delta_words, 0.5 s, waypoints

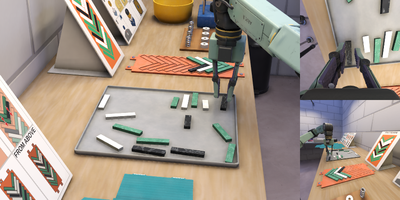R 193 535 1081, 0 100 0, -96 0 27, 21. Base. Camera 586, 0 46 89, 100 -1 0

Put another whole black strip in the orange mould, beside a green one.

R right 3 down 11 near 9 ccw 4 B500500500
